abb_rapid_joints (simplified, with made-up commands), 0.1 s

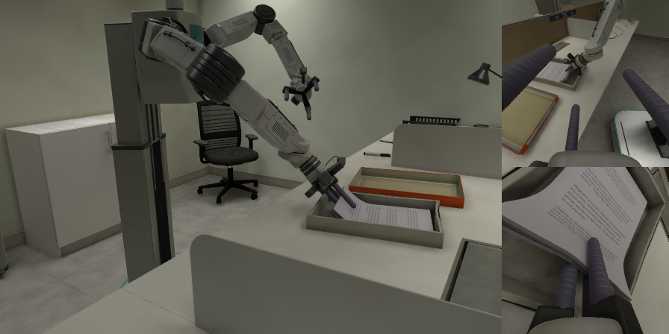R joints 71 54 66 105 -7 66 1, 638 -298 29, 67 -16 -72, 69 -20 69, 18. L joints 122 45 24 115 58 -52 59, 509 56 311, 2 -97 -22, -98 -7 21, 116. Torso joints 767. Camera 484 -1407 462, -12 96 -27, 99 12 -2
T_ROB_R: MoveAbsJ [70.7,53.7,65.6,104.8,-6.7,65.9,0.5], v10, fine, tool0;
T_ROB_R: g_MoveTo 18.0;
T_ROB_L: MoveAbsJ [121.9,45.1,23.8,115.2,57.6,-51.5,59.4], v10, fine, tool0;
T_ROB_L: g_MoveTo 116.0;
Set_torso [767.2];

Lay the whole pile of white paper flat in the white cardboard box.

T_ROB_R: MoveAbsJ [70.9,53.8,65.7,104.6,-5.6,65.4,0.1], v20, fine, tool0;
T_ROB_R: g_MoveTo 28.1;
